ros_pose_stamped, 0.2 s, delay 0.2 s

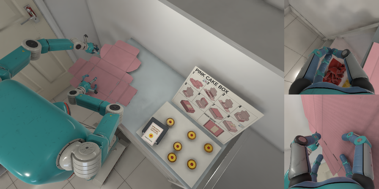R 407 131 887, 83 22 -52, -54 59 -60, 68, tips 0 -41 123, 40 0 123, 0 40 123, -42 0 123. L 677 315 827, 59 -18 -79, 78 -15 61, 1, tips 0 7 123, 9 0 124, 0 -8 123, -97 0 107. Base. Camera 115 -464 1886, 36 22 -91, 53 -85 0
right_pose: {position: {x: 0.4075, y: 0.1312, z: 0.8869}, orientation: {x: -0.434, y: 0.756, z: -0.126, w: 0.474}}
right_gripper: {position: 0.0680}
right_thumb: {thumb_x: 0.0000, thumb_y: -0.0414, thumb_z: 0.1233}
right_index: {index_x: 0.0395, index_y: 0.0000, index_z: 0.1225}
right_middle: {middle_x: 0.0000, middle_y: 0.0399, middle_z: 0.1229}
right_ring: {ring_x: -0.0416, ring_y: 0.0000, ring_z: 0.1234}
left_pose: {position: {x: 0.6766, y: 0.3145, z: 0.8272}, orientation: {x: 0.735, y: 0.596, z: 0.182, w: 0.269}}
left_gripper: {position: 0.0012}
left_thumb: {thumb_x: 0.0000, thumb_y: 0.0069, thumb_z: 0.1235}
left_index: {index_x: 0.0091, index_y: 0.0000, index_z: 0.1240}
left_middle: {middle_x: 0.0000, middle_y: -0.0077, middle_z: 0.1234}
left_ring: {ring_x: -0.0974, ring_y: 0.0000, ring_z: 0.1070}
base: {forward: 0.0000, left: 0.0000, turn_left: 0.000}

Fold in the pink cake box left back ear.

right_pose: {position: {x: 0.4084, y: 0.1304, z: 0.8811}, orientation: {x: -0.435, y: 0.757, z: -0.125, w: 0.470}}
right_gripper: {position: 0.0720}
right_index: {index_x: 0.0448, index_y: 0.0000, index_z: 0.1237}
right_middle: {middle_x: 0.0000, middle_y: 0.0445, middle_z: 0.1229}
right_ring: {ring_x: -0.0421, ring_y: 0.0000, ring_z: 0.1234}
left_pose: {position: {x: 0.6668, y: 0.3020, z: 0.8777}, orientation: {x: 0.754, y: 0.571, z: 0.170, w: 0.277}}
left_gripper: {position: 0.0003}
left_thumb: {thumb_x: 0.0000, thumb_y: 0.0067, thumb_z: 0.1234}
left_index: {index_x: 0.0067, index_y: 0.0000, index_z: 0.1230}
left_middle: {middle_x: 0.0000, middle_y: -0.0067, middle_z: 0.1230}
left_ring: {ring_x: -0.0984, ring_y: 0.0000, ring_z: 0.1060}
base: {forward: 0.0003, left: 0.0000, turn_left: 0.000}
